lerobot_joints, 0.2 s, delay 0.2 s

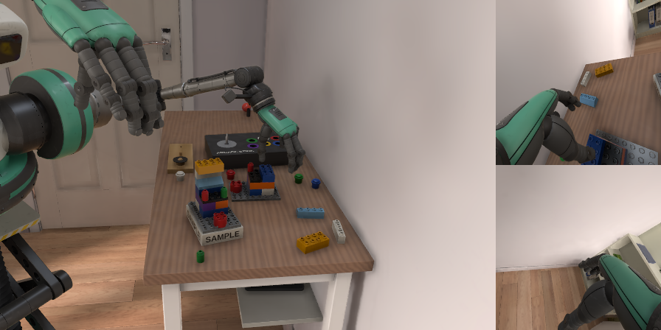R joints 141 16 -76 75 -95 103 -122, 536 -2 385, 0 0 -100, 100 0 0, 96, tips 15 -12 123, 21 106 124, 4 106 125, -13 107 122, -28 104 102. L joints -31 77 65 100 89 -70 -8, 487 527 107, 2 0 -100, -99 10 -2, 77, tips 15 -1 125, 24 -93 126, 6 -93 125, -10 -40 66, -22 -39 60. Torso joints 133. Base. Camera 905 -316 537, -46 78 -43, 85 53 4
{"right_j1.pos": 141.4, "right_j2.pos": 16.0, "right_j3.pos": -75.7, "right_j4.pos": 75.4, "right_j5.pos": -95.2, "right_j6.pos": 103.1, "right_j7.pos": -121.5, "right_grip.pos": 100, "right_thumb_x.pos": 15.0, "right_thumb_y.pos": -12.0, "right_thumb_z.pos": 123.1, "right_index_x.pos": 21.1, "right_index_y.pos": 105.6, "right_index_z.pos": 124.2, "right_middle_x.pos": 4.0, "right_middle_y.pos": 106.3, "right_middle_z.pos": 125.3, "right_ring_x.pos": -12.5, "right_ring_y.pos": 106.7, "right_ring_z.pos": 121.6, "right_little_x.pos": -28.1, "right_little_y.pos": 104.4, "right_little_z.pos": 102.2, "left_j1.pos": -30.6, "left_j2.pos": 77.1, "left_j3.pos": 64.7, "left_j4.pos": 99.7, "left_j5.pos": 89.1, "left_j6.pos": -70.4, "left_j7.pos": -8.0, "left_grip.pos": 81, "left_thumb_x.pos": 14.6, "left_thumb_y.pos": -0.6, "left_thumb_z.pos": 124.7, "left_index_x.pos": 24.0, "left_index_y.pos": -93.0, "left_index_z.pos": 125.6, "left_middle_x.pos": 6.4, "left_middle_y.pos": -93.2, "left_middle_z.pos": 125.2, "left_ring_x.pos": -9.8, "left_ring_y.pos": -40.4, "left_ring_z.pos": 65.8, "left_little_x.pos": -21.6, "left_little_y.pos": -38.9, "left_little_z.pos": 59.7, "t1.pos": 132.8, "forward.pos": 0.0, "left.pos": 0.0, "turn_left.pos": 0.0}

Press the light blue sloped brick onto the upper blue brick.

{"right_j1.pos": 141.3, "right_j2.pos": 16.0, "right_j3.pos": -75.7, "right_j4.pos": 75.4, "right_j5.pos": -95.2, "right_j6.pos": 103.0, "right_j7.pos": -121.6, "right_grip.pos": 100, "right_thumb_x.pos": 14.9, "right_thumb_y.pos": -12.0, "right_thumb_z.pos": 123.1, "right_index_x.pos": 21.1, "right_index_y.pos": 105.6, "right_index_z.pos": 124.3, "right_middle_x.pos": 3.9, "right_middle_y.pos": 106.3, "right_middle_z.pos": 125.3, "right_ring_x.pos": -12.6, "right_ring_y.pos": 106.7, "right_ring_z.pos": 121.6, "right_little_x.pos": -28.2, "right_little_y.pos": 104.3, "right_little_z.pos": 102.2, "left_j1.pos": -32.9, "left_j2.pos": 86.3, "left_j3.pos": 59.4, "left_j4.pos": 99.1, "left_j5.pos": 77.3, "left_j6.pos": -64.4, "left_j7.pos": 19.5, "left_grip.pos": 81, "left_thumb_x.pos": 14.8, "left_thumb_y.pos": -1.4, "left_thumb_z.pos": 124.7, "left_index_x.pos": 23.9, "left_index_y.pos": -92.9, "left_index_z.pos": 125.6, "left_middle_x.pos": 6.4, "left_middle_y.pos": -92.7, "left_middle_z.pos": 125.2, "left_ring_x.pos": -9.9, "left_ring_y.pos": -40.2, "left_ring_z.pos": 65.4, "left_little_x.pos": -21.4, "left_little_y.pos": -38.8, "left_little_z.pos": 59.8, "t1.pos": 132.8, "forward.pos": 0.0, "left.pos": 0.0, "turn_left.pos": 0.0}
